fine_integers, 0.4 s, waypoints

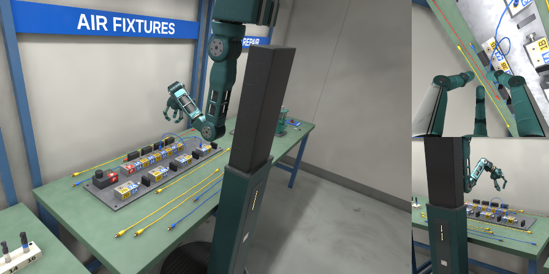R 413 -110 227, 29 -18 -94, -42 86 -29, 27, tips 0 -22 152, 19 11 153, -19 11 153. Base. Camera -463 875 730, 50 -76 -41, -80 -59 12
41289,-11032,22660,-6872,27937,-3621,2710,0,-2204,15232,1894,1094,15276,-1874,1082,15251,0,0,0

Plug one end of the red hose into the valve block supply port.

45012,-24429,31506,-5562,27059,-8770,2704,0,-2200,15223,1913,1102,15289,-1844,1107,15255,18,0,0
